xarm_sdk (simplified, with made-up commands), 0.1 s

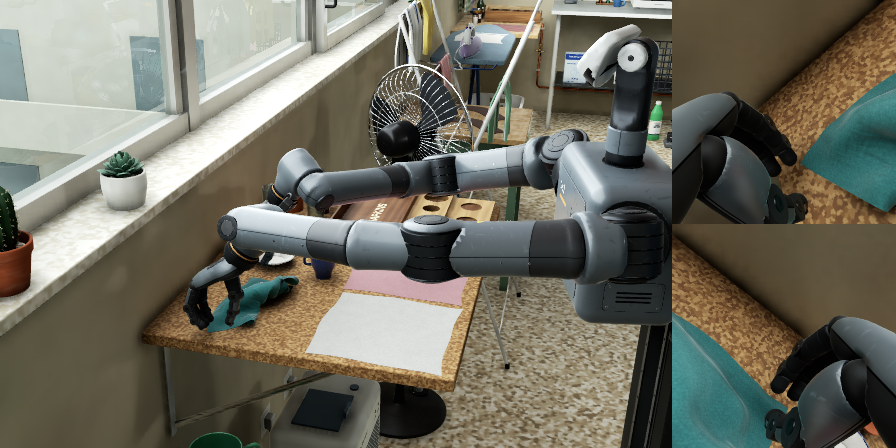R 716 -183 62, -7 3 -100, 98 -20 -8, 17, tips 17 33 121, 25 64 123, 6 68 123, -15 69 121. L 759 25 39, -4 8 -100, -99 16 5, 26, tips 17 -26 123, 25 -69 125, 6 -69 125, -15 -68 121. Base. Camera 448 1346 794, 6 -92 -39, -100 -7 0
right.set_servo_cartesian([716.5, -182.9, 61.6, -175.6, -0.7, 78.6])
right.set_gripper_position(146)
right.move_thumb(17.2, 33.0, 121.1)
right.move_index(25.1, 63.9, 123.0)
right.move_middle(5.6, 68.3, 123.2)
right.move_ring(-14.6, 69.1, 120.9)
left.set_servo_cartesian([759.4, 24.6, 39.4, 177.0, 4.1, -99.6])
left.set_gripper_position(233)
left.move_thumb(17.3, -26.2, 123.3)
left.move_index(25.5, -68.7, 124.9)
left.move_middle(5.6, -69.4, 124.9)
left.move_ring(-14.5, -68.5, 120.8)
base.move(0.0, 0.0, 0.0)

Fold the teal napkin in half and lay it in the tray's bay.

right.set_servo_cartesian([716.7, -184.8, 55.6, -175.6, -0.6, 78.6])
right.set_gripper_position(158)
right.move_thumb(17.5, 28.2, 122.1)
right.move_index(25.4, 64.8, 124.0)
right.move_middle(5.6, 67.8, 124.4)
right.move_ring(-14.9, 68.9, 121.0)
left.set_servo_cartesian([761.4, 10.9, 41.7, 176.7, 2.4, -100.0])
left.set_gripper_position(239)
left.move_thumb(17.3, -25.0, 123.5)
left.move_index(25.5, -68.9, 125.1)
left.move_middle(5.6, -68.3, 125.1)
left.move_ring(-14.5, -69.0, 120.7)
